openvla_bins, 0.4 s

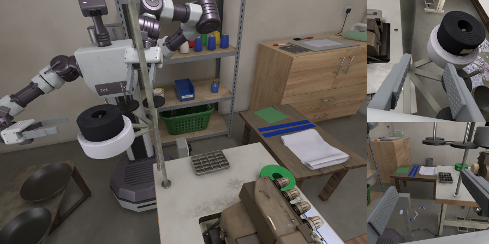R -435 11 647, 95 -17 25, 29 30 -91, 104. L -127 -88 530, -4 94 -33, -99 -1 12, 52. Camera 625, -6 -81 -59

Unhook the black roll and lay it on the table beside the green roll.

127 128 128 128 128 128 255 67 135 92 122 100 107 126
